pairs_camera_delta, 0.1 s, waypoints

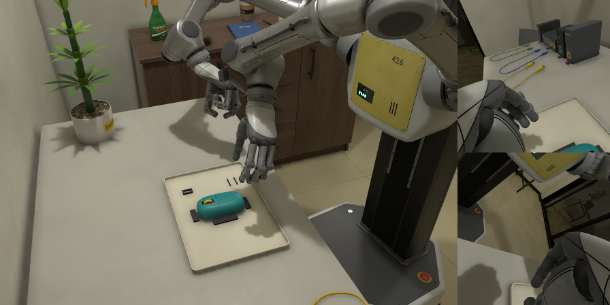R -23 -97 1104, -7 97 24, 95 14 -27, 5, tips 17 35 122, 18 67 124, 7 46 80, -11 44 71. L 27 30 905, -33 83 45, -29 -55 78, 67, tips 12 -9 134, 25 -92 135, 7 -93 135, -11 -93 131. Camera 683, -2 -81 -58

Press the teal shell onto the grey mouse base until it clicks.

done
